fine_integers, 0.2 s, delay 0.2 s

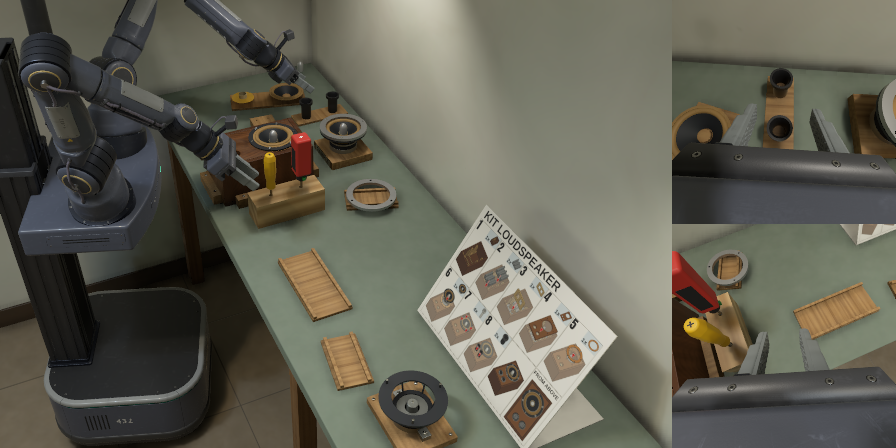R 439 -228 1019, 68 1 -73, 1 -100 0, 36. L 594 375 930, 68 22 -70, 31 -95 0, 64. Base. Camera 502 -1731 2109, 7 77 -63, 100 -9 0
43869,-22820,101936,-29174,-91,-11548,3636,59382,37450,92966,-27610,-4344,-11588,6379,0,0,0

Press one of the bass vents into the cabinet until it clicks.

43866,-22823,101931,-29170,-87,-11546,3636,59341,37656,92149,-27518,-4441,-11569,6378,-7,-5,-3
